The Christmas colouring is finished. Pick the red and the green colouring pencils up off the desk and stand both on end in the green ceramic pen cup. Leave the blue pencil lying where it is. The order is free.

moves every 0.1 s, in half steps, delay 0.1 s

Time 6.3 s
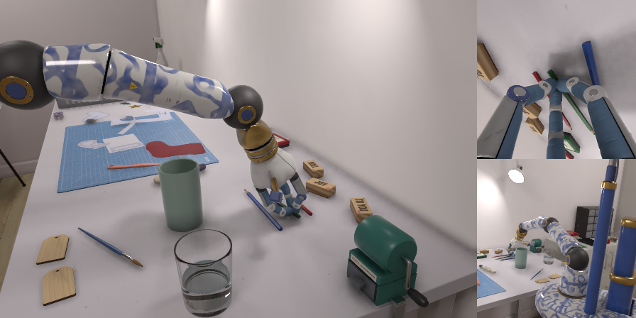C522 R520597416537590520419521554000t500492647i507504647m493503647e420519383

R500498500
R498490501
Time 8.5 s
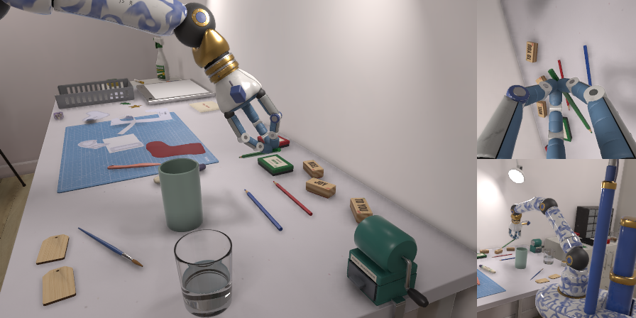C522 R509561415551585487424552539000t500493646i507505647m493503646e402490395

R462438506465500488500m517492489
R460438507465498488500
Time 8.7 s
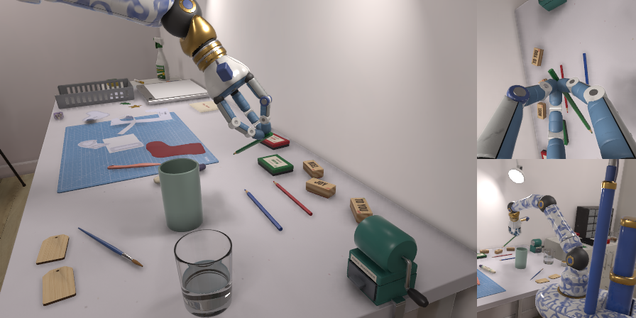C522 R504552415556579474427561530000t500494646i507505647m493502646e397486400

R458442508467500487500
R456446508467500487500
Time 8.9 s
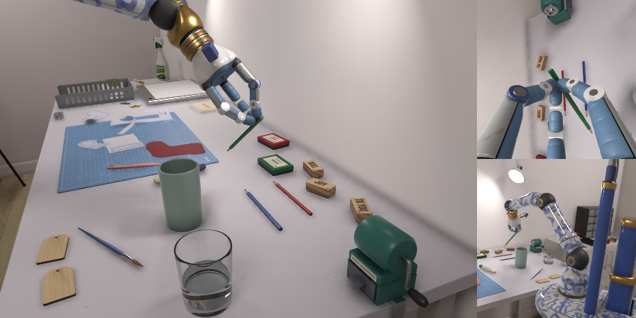C522 R500545415560572466430568522000t500494646i507505647m493502646e391482403

R456450508465500488500
R456454508465500488500
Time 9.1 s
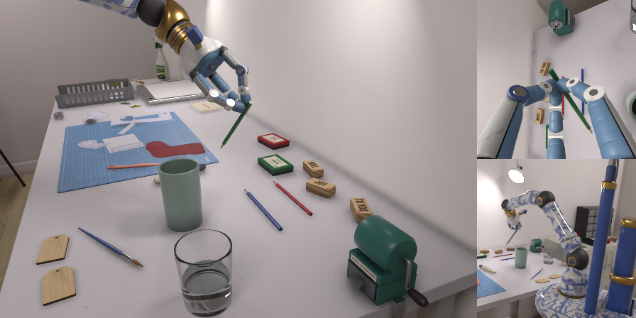C522 R495539416564565458434574513000t500494646i507505647m493502646e386480406

R454462509465500488500
R453466507465500488500
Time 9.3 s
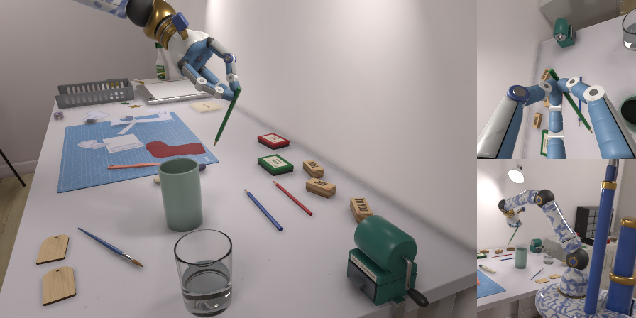C522 R492535416566558452436577506000t500494646i507505647m493502646e381478409

R453474507465500488500
R453480505465500488500
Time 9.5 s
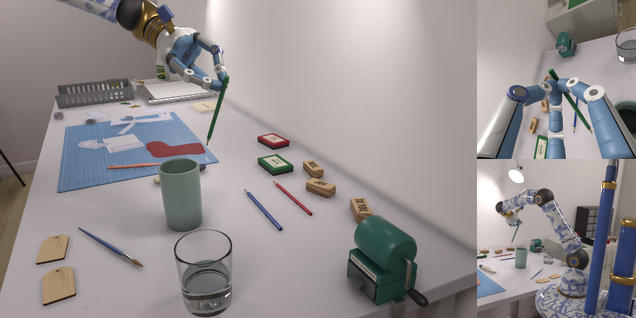C522 R486530417569546444441580493000t500494646i507505647m493502646e377476411

R451486506465500488500
R453492505465500488500
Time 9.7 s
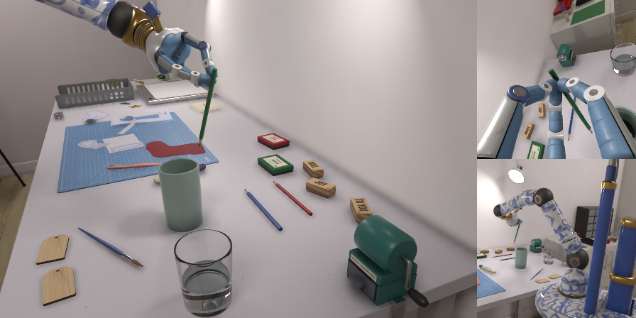C522 R482529417571538441444581485000t500494646i507505647m493502646e373476414

R459498505470500488500
R464504506474500489500
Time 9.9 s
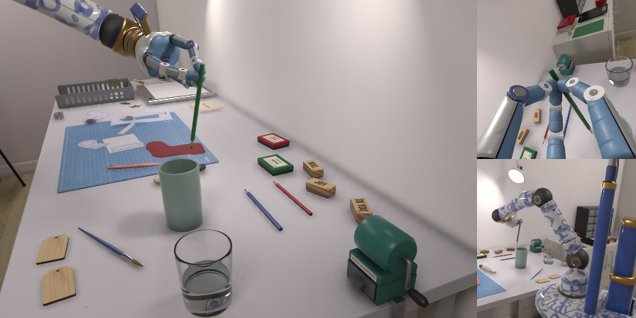C522 R476527418573524436449581472000t500494646i507505647m493502646e370476416

R471504503479500491500t500511493i484490489m514493491
R481504501485500495500t500510494i486491490m513494492
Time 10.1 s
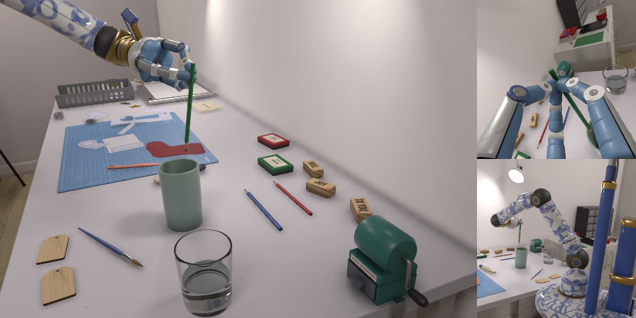C522 R472527419574515435452581465000t500494646i507505647m493502646e368476418

R491502499t500509495i487491491m512495493
R497502499497502499500
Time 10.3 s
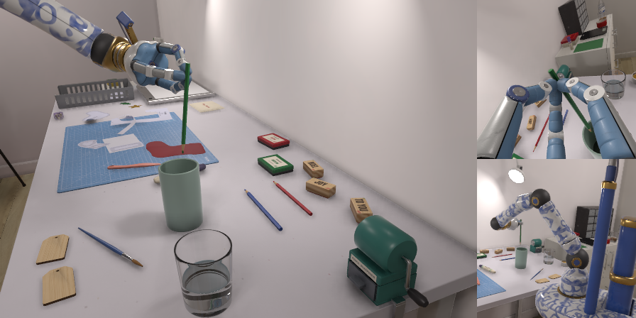C522 R470527419575511434454580461000t500494646i507505647m493502646e367477420

hold
R500500500500500500500
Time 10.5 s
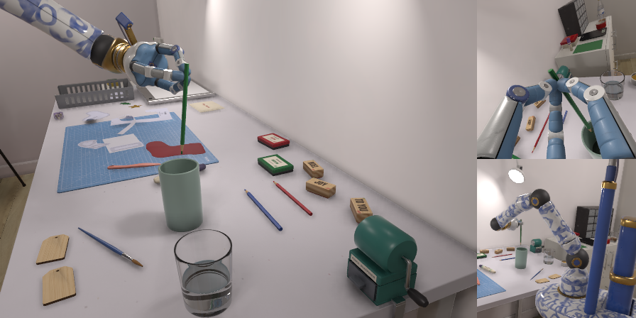C522 R470528419574511434454580461000t500493646i507505647m493502646e367477420

hold
R500502500
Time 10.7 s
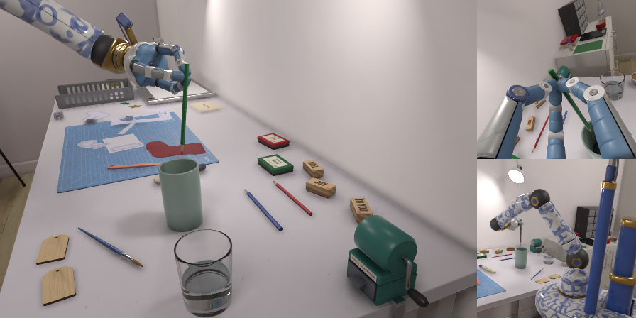C522 R470528419574511434454580461000t500493646i507505647m493502646e367477420

R499516503
R496532506
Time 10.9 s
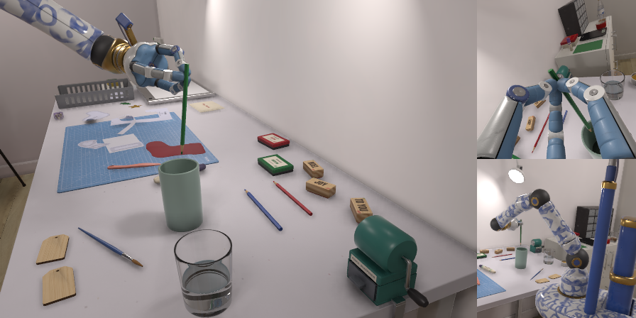C522 R470528419574511434454580461000t500493646i507505647m493502646e367477420

R495550508
R493564509
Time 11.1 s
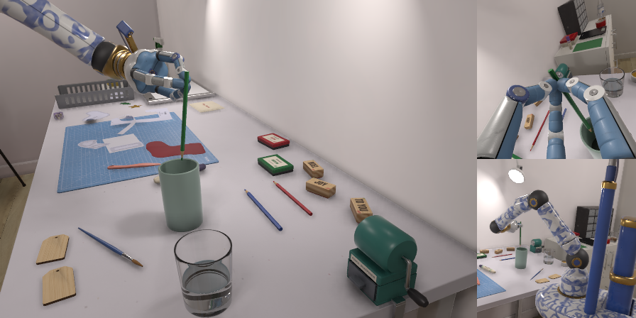C522 R470532419574511434454580461000t500493646i507505647m493502646e368478422

R492580507501500502500
R490586508
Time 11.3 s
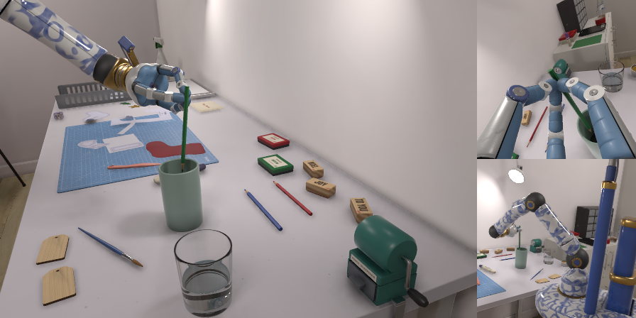C522 R469540420574511434454580461000t500493646i507505647m493502646e369481425

R492580507
R494568507
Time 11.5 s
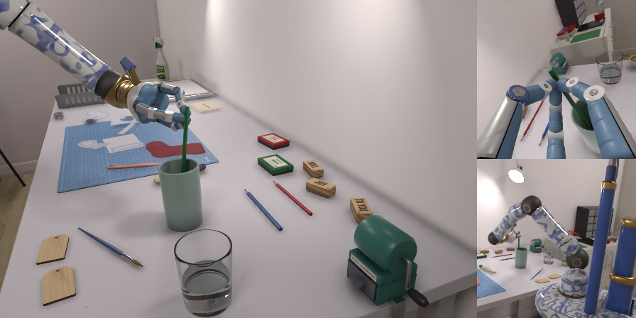C522 R468549421574511434453579461000t500493646i507505647m493502646e371486428

R495554504
R495540504
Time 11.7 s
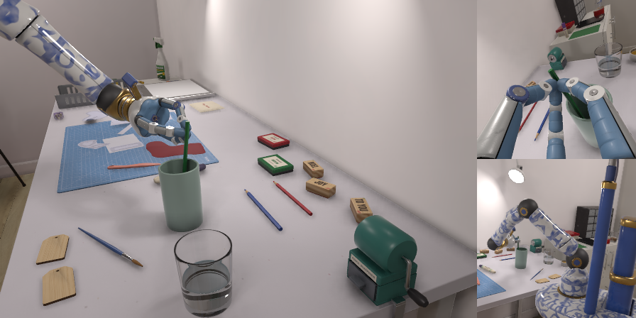C522 R467555422574511434453579461000t500493646i507505647m493502646e373490432

R496526501
R498516501
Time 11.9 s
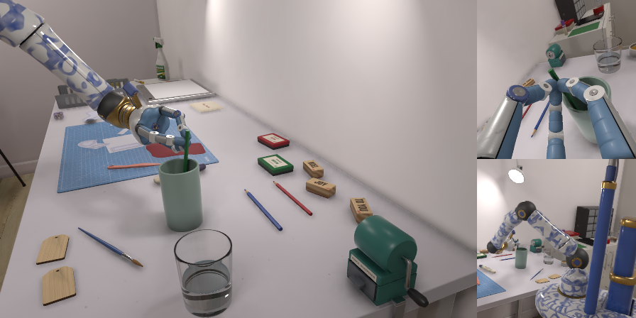C522 R467560422574511434453579461000t500493646i507505647m493502646e374492434

R500508500
hold
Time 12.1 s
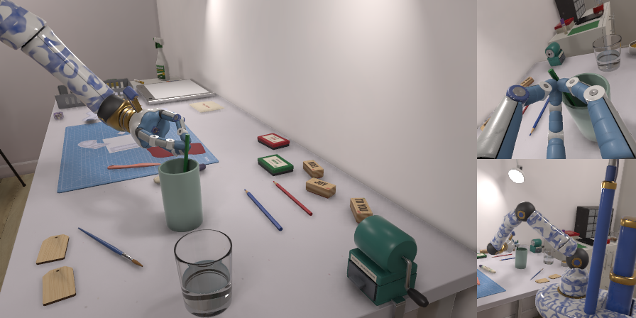C522 R467562422574511434453579461000t500493646i507505647m493502646e374494434

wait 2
Rt500508496i488492493m510495494
Rt500503498i494496496m505499497
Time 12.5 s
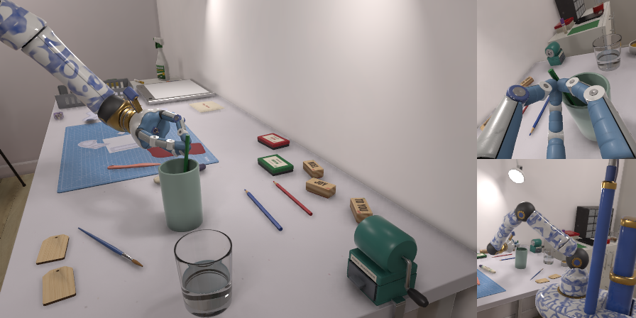C522 R467562422574512434453579461000t500493646i507505647m493502646e374494434

Rt500497500i501500499m499502500
Rt500495500i504501500m496503501
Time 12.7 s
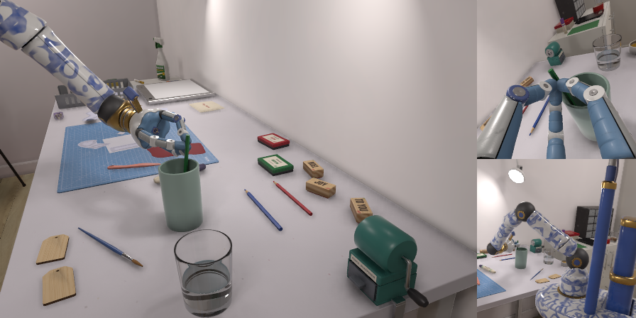C522 R467562422574512434453579461000t500493646i507505647m493503646e374494434

hold
hold
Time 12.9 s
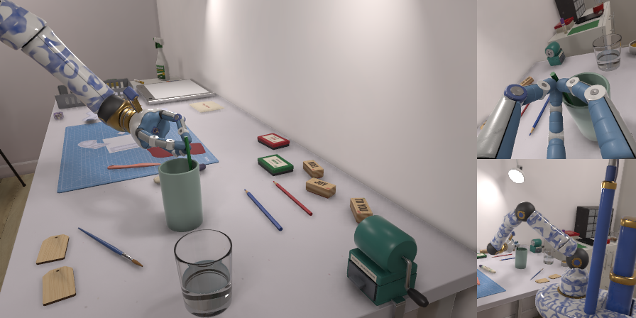C522 R467562422574512434453579461002t500491646i508505646m492504646e374494434

Ri501501500
hold
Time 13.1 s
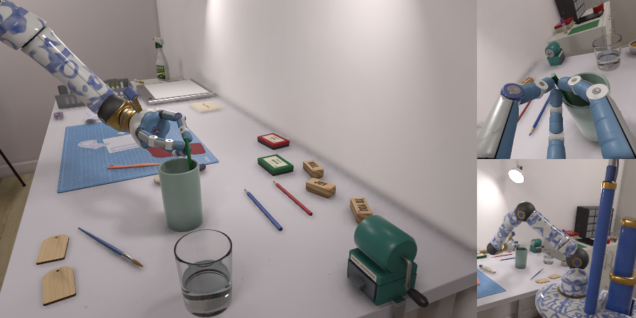C522 R467562422574512434453579461007t500488646i510505647m490505647e374494434

hold
R498490507503500501500t500495500i504503500m496503500
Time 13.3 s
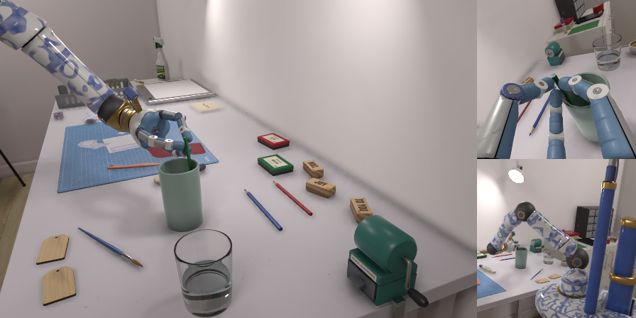C522 R467562422574512434453579461008t500488646i510506647m489506647e374494434

R499480513505500502500
R502468523511500502500
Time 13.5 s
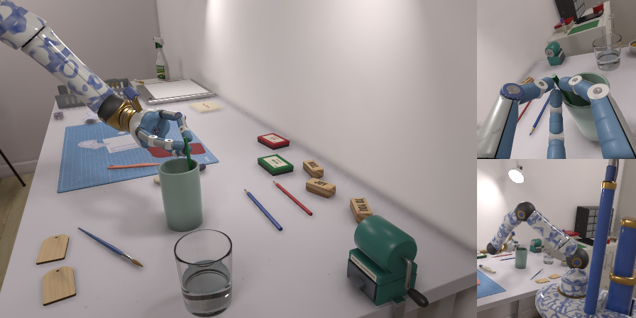C522 R467561423574512434453579462010t500487646i511506647m489506647e374493434

R511464528517502504500i502501500
R523464527524502508500
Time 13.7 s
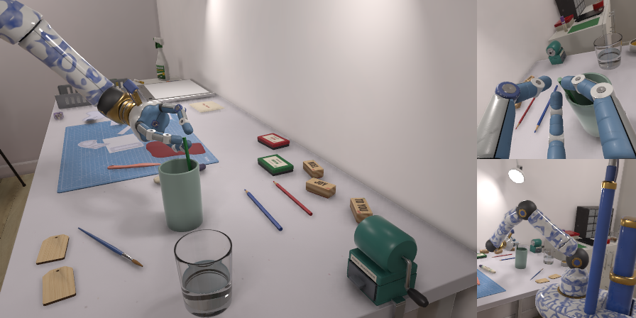C522 R467559424574514434452580463015t500484646i513508647m487508647e373491433

R535472525531502509500
R546482519533502509500
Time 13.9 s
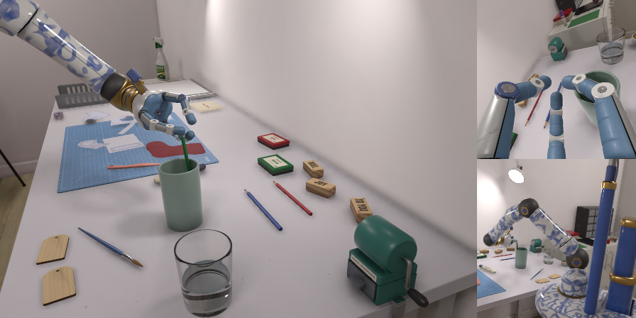C522 R469555428573523435450582472017t500483646i514509647m486508647e373488430

R554492511534500510500
R558502505536500510500
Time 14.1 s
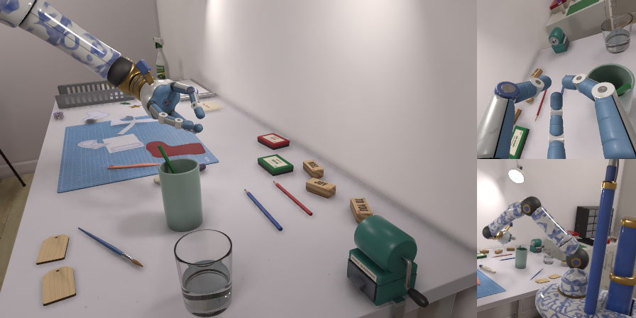C522 R472553430572531437447583481018t500483646i515509647m486508647e376487427

R560508500536502510500
R561516498536502510500
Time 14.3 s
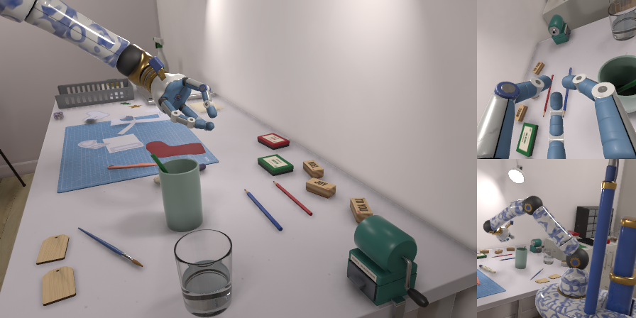C522 R480553431569544443443582494018t500483646i515509647m485508647e379486424

R562520493536500510500
R563524491538500509500
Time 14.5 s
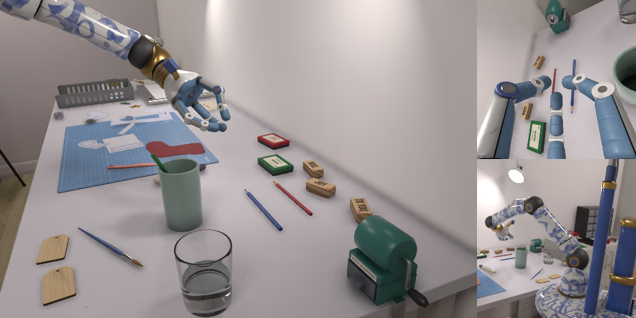C522 R486555431567553448440580505018t500483646i515509647m485508647e384488421

R565530490539500511500
R566534487537502512500
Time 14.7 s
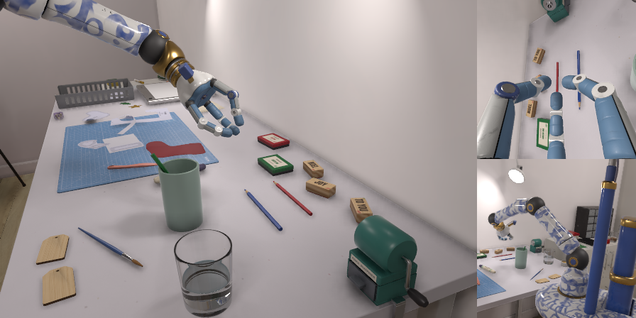C522 R493558431565562456438576516018t500483646i515509647m485508647e389489417

R564536484536502510500
R562542482536500510500
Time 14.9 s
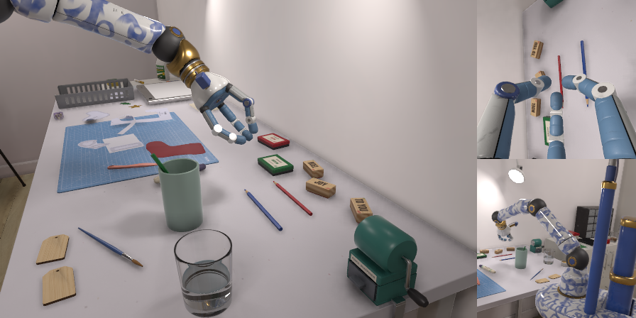C522 R500561430561570464435571527018t500483646i515509647m485508647e395492413

R560544483536500510500
R561548481536502510500
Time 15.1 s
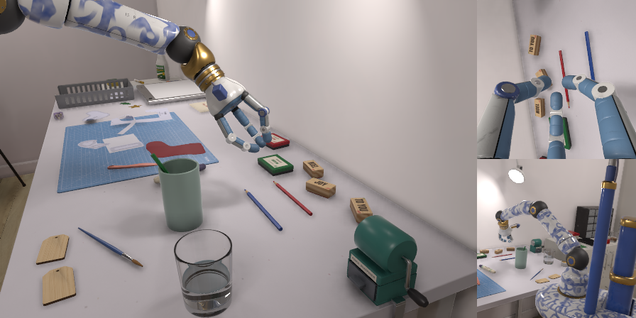C522 R506566428558577473432564536018t500483646i515509647m485508647e401495409

R559550479536502510500
R555554476536500510500
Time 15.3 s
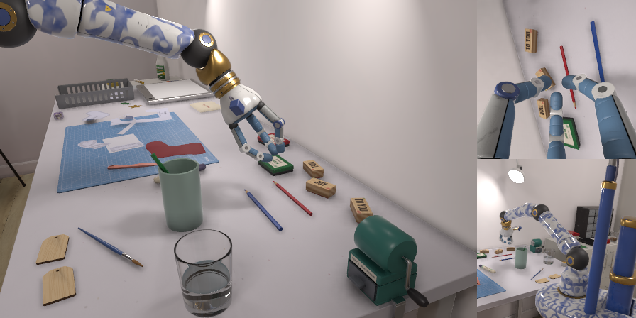C522 R513571427555582483431556545018t500483646i515509647m485508647e407501404

R551558476536500510500
R542558475533502509500
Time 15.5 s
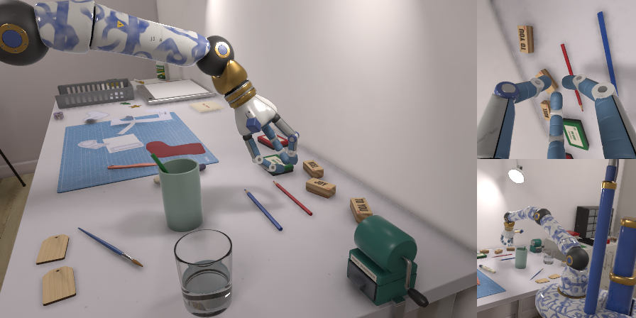C522 R519576425552585493429547552018t500483646i515509647m485508647e412507398

R533556479531502507500
R521550481526500507500
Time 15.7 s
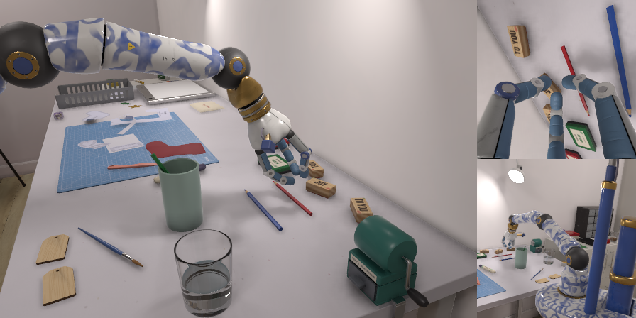C522 R524582422549587503428538558018t500483646i515509647m485508647e417515393

R513542484521500505500
R506530489514500503500
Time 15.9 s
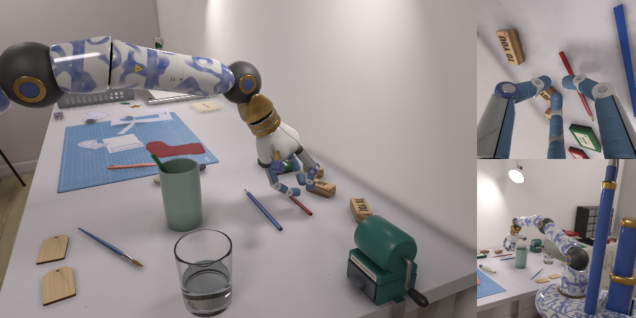C522 R526588421546588512427530562018t500483646i515509647m485508647e420522389

R504520494510500503500
R500512496
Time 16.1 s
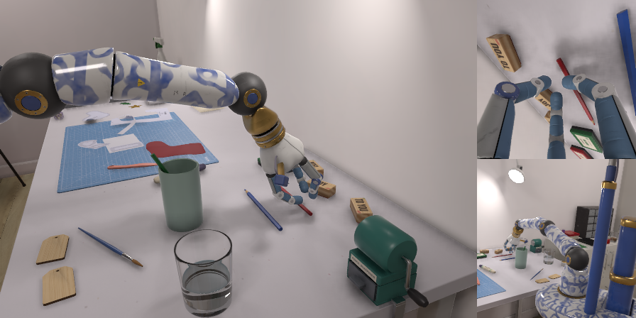C522 R527591419545587517427526563018t500483646i515509647m485508647e421524387

hold
hold
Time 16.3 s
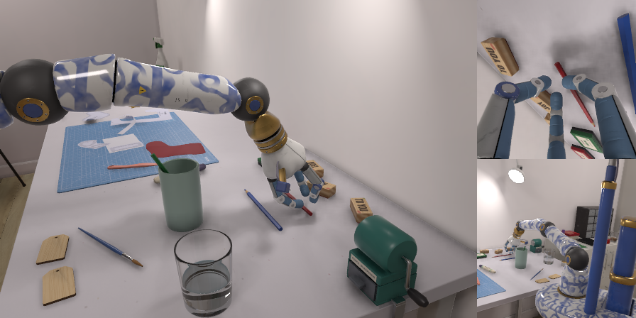C522 R527593419545588519427524564018t500483646i515509647m485508647e421526386

hold
R500508500498500501500
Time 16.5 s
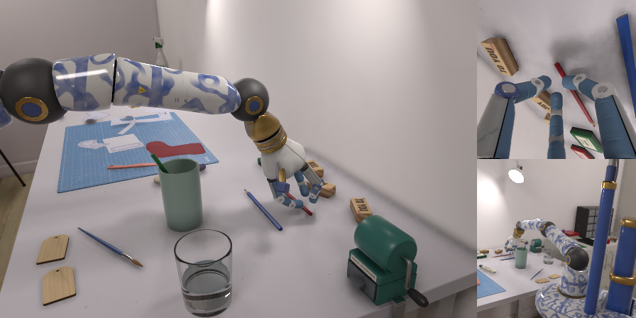C522 R527593419545587519427524564018t500483646i515509647m485508647e421526386

R500514500499500503500
R501516502499500503500
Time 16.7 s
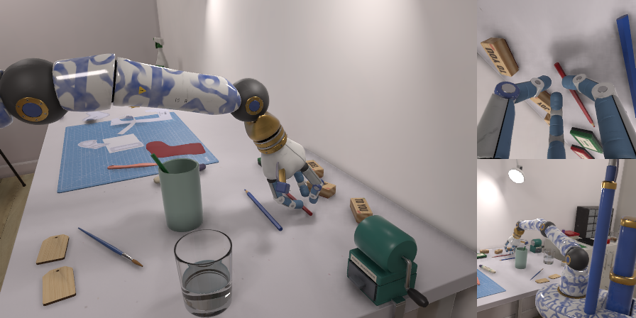C522 R527593419545588518427524564018t500483646i515509647m485508647e421526386

R503510501
R503506501
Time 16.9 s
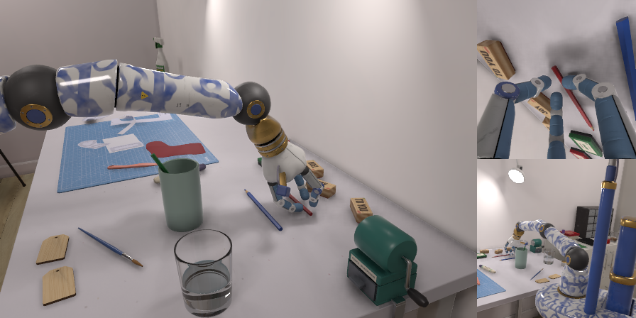C522 R527595419544588518426523564018t500483646i515509647m485508647e422529387

hold
hold
